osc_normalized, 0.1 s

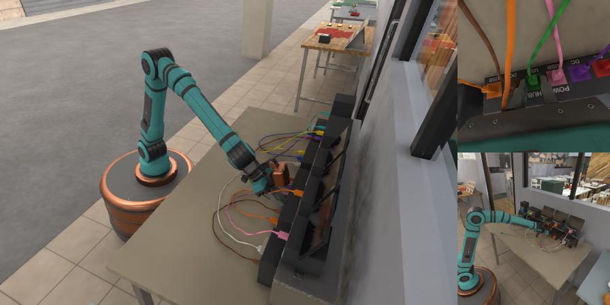R 819 -455 46, 72 -15 -68, 21 98 0, 27. Camera 773 -1183 783, -17 79 -60, 98 22 1

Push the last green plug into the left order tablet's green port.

[-0.073, 0.014, 0.072, -0.001, -0.011, 0.028, 0.51]
